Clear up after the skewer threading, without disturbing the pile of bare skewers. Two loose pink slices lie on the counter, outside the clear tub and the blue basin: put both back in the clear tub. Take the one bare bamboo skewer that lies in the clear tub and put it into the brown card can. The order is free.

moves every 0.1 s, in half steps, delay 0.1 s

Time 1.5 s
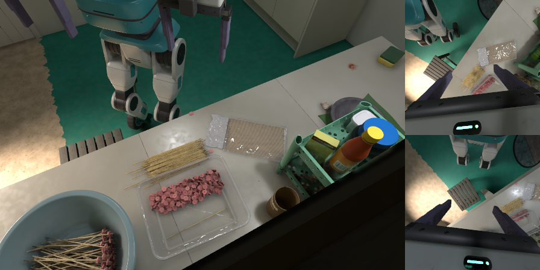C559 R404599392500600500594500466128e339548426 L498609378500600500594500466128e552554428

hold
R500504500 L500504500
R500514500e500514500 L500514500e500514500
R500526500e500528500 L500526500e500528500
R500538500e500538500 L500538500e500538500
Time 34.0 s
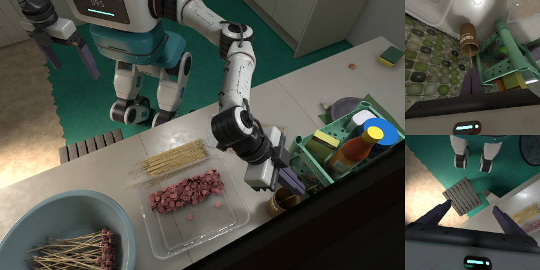C559 R404637392500600500594500466128e339585426 L559643295565572476534500594001e524607384

L499530502
L500530500
L500528500
L500524500
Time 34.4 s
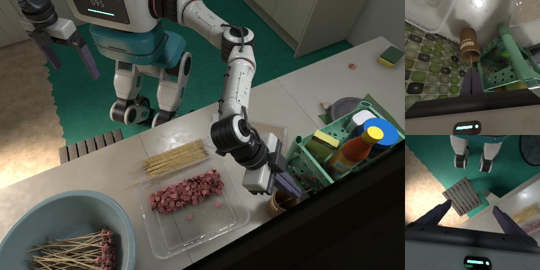C559 R404637392500600500594500466128e339585426 L559650295565572476534500594001e525610385

L500518500
L500510500
hold
hold
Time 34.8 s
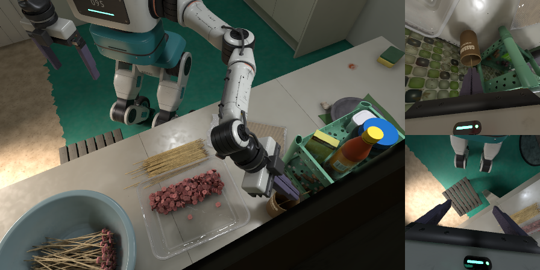C559 R404637392500600500594500466128e339585426 L559653295565572476534500594001e526612385

L500500500500500500519
hold
hold
hold
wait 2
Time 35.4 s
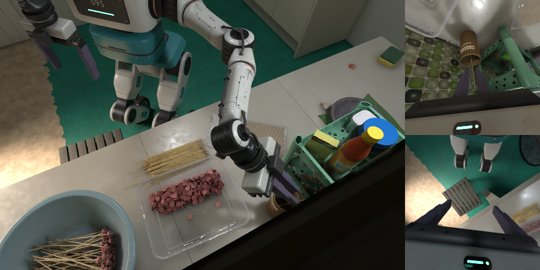C559 R404637392500600500594500466128e339585426 L559653295565572476534500594020e526612385

L498498499
L492490504
L483480506
L469460510e497476501
L457444514500500500530e496470500
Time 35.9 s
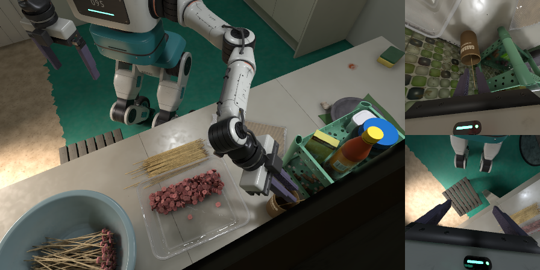C559 R404637392500600500594500466128e339585426 L557651296565572476534500594020e526611385

L451436518
L453440519
L465456515
L478472507
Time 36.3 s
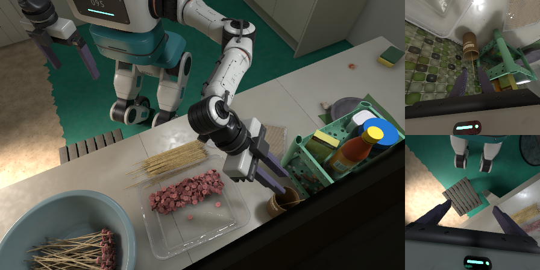C559 R404637392500600500594500466128e339585426 L546636300565572475535500594050e525605386

L490488503
hold
hold
hold
